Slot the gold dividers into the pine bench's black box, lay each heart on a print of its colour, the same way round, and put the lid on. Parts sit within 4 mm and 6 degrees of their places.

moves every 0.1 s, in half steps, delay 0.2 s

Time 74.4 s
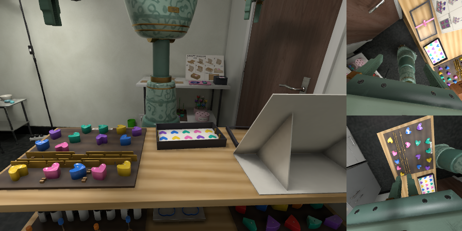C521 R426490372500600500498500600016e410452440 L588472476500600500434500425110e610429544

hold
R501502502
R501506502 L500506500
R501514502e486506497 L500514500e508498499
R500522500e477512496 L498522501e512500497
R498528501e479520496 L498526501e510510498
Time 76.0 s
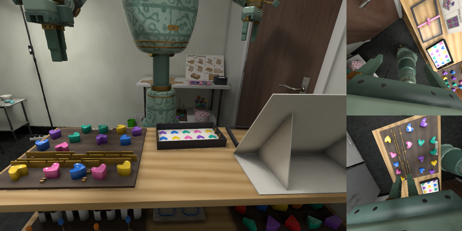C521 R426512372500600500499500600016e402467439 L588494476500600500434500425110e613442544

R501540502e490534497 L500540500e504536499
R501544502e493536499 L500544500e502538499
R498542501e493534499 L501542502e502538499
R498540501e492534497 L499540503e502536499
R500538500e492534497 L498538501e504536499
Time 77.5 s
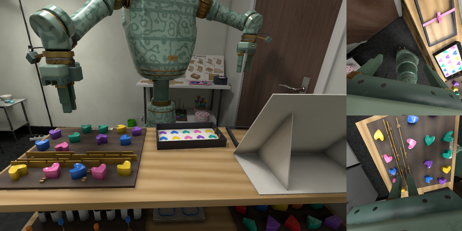C521 R426546372500600500499500600016e395496437 L588529476500600500434500425110e615472543

R501540502e492534497 L501540502e504538499
R498542501e491534495 L501542502501500502500e504538499
R498542501e491534495 L498542501e503540497
R500538500e491532495 L498540501e503538497
R500540500e491530495 L500540500e503538497
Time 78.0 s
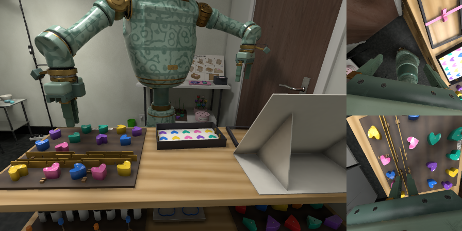C521 R426557372500600500499500600016e393505436 L588540476500600501434500425110e616482543

R501542502e491528495 L500540500e503536497
R501538502e491526493 L500538500e506534498
R498532501e489524494 L501534502e506532498
R500530500e488524492 L501530502e506532498
R500522500e490518491 L498522501e506528498
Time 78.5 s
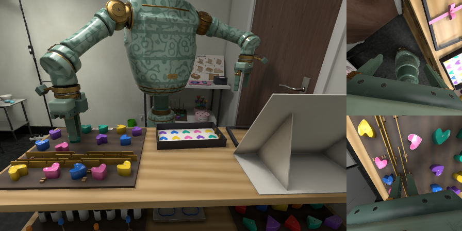C521 R426569372499600500499500600016e390514434 L588552476499600501434500425110e617494542

R500514500e491506493 L498516501e503518497
R500506500e494496496
Re497496497
hold
hold
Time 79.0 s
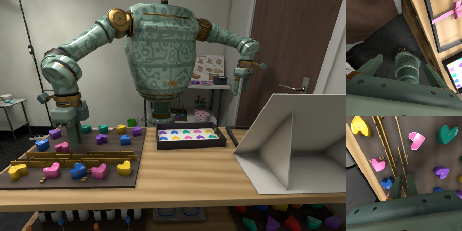C521 R427573372500600500499500600016e388516433 L588556476499600501434500425110e618498542

hold
R498520501
R496540501
R496548501502500499500
R497544499
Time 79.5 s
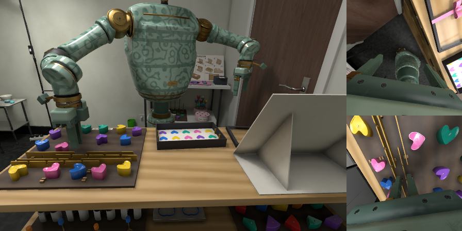C521 R426576372500600500499500600016e389518433 L588556476499600501434500425110e618498542

R497534499
R501524502
R501512502
hold
hold
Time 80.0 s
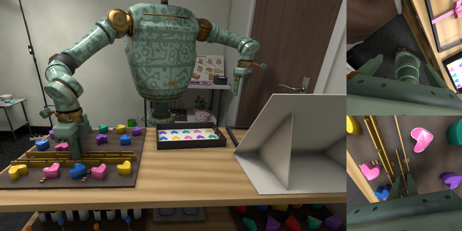C521 R426585372500600501499499600016e391521434 L588556476499600501434500425110e618498542

R500500500500500500484
hold
hold
hold
hold
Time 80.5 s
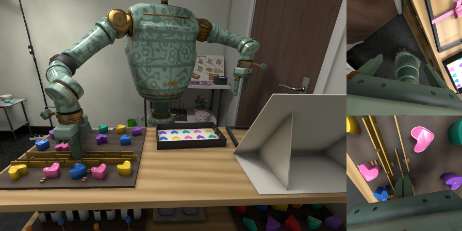C521 R426586372500600501499499600001e391521434 L588556476499600501434500425110e618498542

hold
R498484501
R501466502
R509448505
R522442511
R548456524500498500500
R578480538500496500500
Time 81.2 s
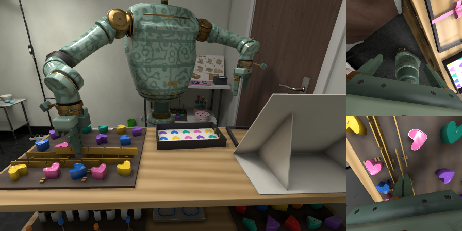C521 R428576373500600500499500600001e388517433 L588556476499600501434500425110e618498542

R601494548500496500500e533524491
R615498555502496499500e547532488
R620498557502496499500e556532484
R621500559500496500500e566532482
R621500559500494500500e572530482
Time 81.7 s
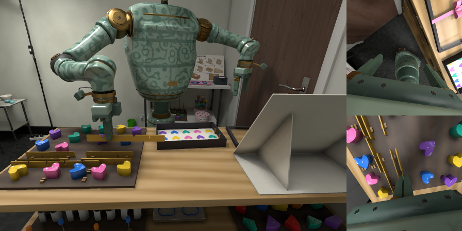C521 R451573384500600500496500600001e395520431 L588556476499600501434500425110e618498542

R623500558e581530482
R623502558501496497500e588528484
R618504558501496497500e591524489
R611510555500494500500e592522497
R599512548e586520504
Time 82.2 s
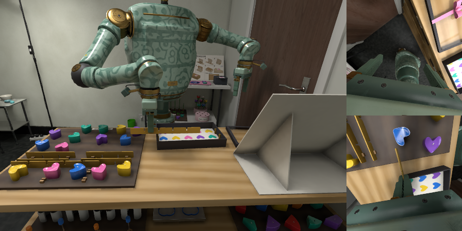C521 R487574401500600500491500600001e420530425 L588556476499600501434500425110e618498542

R573512535
R546508522501498497500
R520504511
hold
R500498500
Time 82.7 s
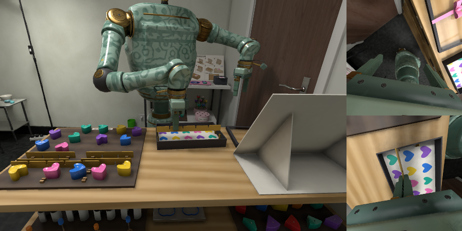C521 R504577409500600500488500599001e435533426 L588556476499600501434500425110e618498542

hold
R500500500
R499508498
R499516496
R499518496
R499520498
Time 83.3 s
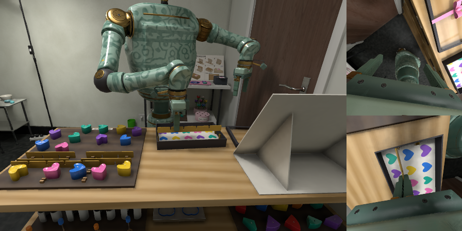C521 R504578408500600500488500599001e435534427 L588556476499600501434500425110e618498542

R500522500
R501522502
R498522501
R498520501
R500518500
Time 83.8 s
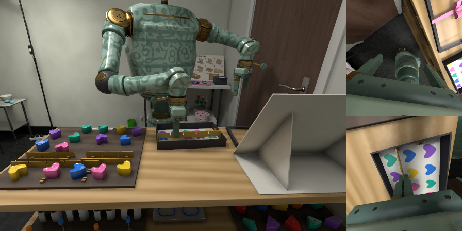C521 R504584408500600501489500599001e435536429 L588556476499600501434500425110e618498542

R500514500
R500508500
hold
hold
R500502500500500500512
hold
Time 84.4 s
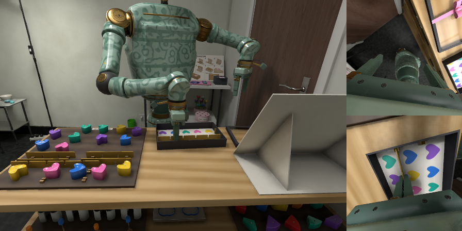C521 R504587408500600500488500599001e436536430 L588556476499600501434500425110e618498542

hold
hold
hold
hold
hold
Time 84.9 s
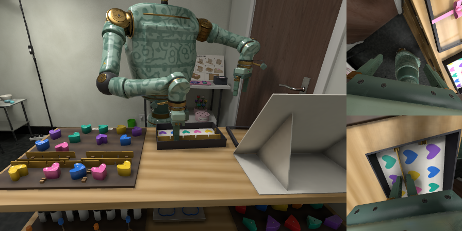C521 R504588408500600500488500599013e436537430 L588556476499600501434500425110e618498542

hold
R498500501
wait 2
R500486500
R500470500
R495448498
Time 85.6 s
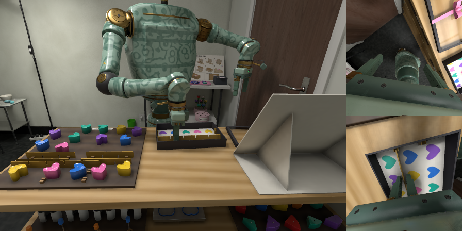C521 R504587408500600500488500599013e436536430 L588556476499600501434500425110e618498542

R486434493
R464444480500502500500e470476480
R438466465e450482488
R414486453501502502500e431486495
R400496445501502502503e423484501
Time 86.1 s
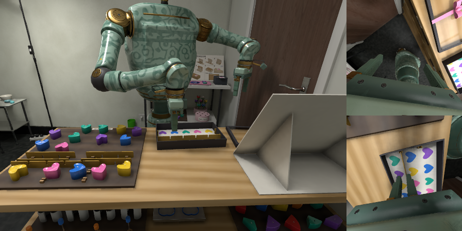C521 R499574405501600500489500599013e429531425 L588556476499600501434500425110e618498542

R394500441500502500500e421482506
R394500441500504500500e427482510
R394500441e431480511
R394500441500502500500e438478512
R392500440500502500500e444478512
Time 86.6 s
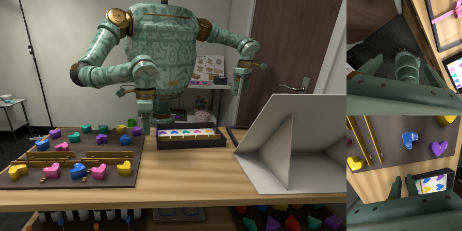C521 R472573390501600500492500600016e409526427 L588556476499600501434500425110e618498542

R394500441498504501500
R394502441
R396504441500502500500
R400510444500504500500
R410514448
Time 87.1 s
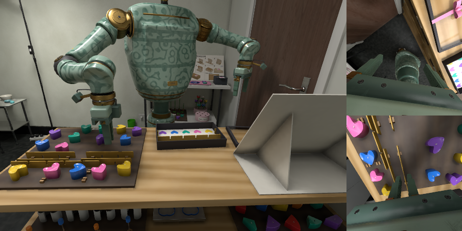C521 R447573376501600500494500600016e398521429 L588556476499600501434500425110e618498542

R430514461
R455510475
R478504489499502503500
R494500496
R500500500
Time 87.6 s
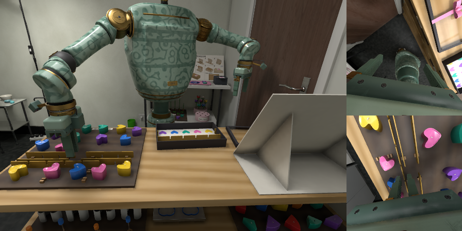C521 R426576364501600501495499600016e395518429 L588556476499600501434500425110e618498542

hold
hold
hold
R501514502
R501528502
R500534500
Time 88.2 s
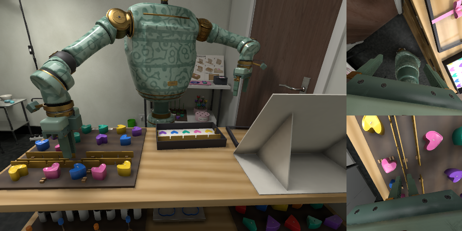C521 R425577363500600500496500600016e395518429 L588556476499600501434500425110e618498542

R500530500
R501524502
R500516500
R500508500
hold
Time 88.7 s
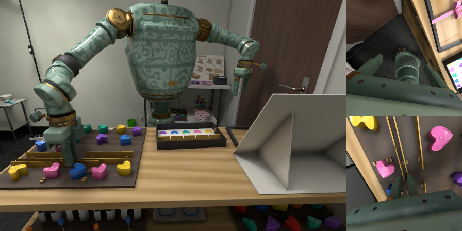C521 R425585363500600500496500600016e397521429 L588556476499600501434500425110e618498542

hold
R500498500500500500484
hold
hold
hold
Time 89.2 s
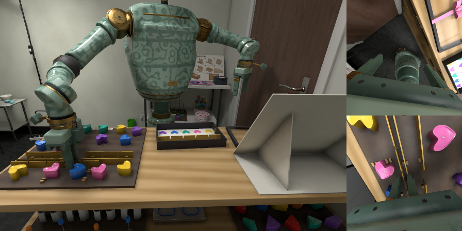C521 R425586363500600500496500600015e398522429 L588556476499600501434500425110e618498542

hold
hold
R499484503e497500503
R501466502
R507448506
R518442512500498500500
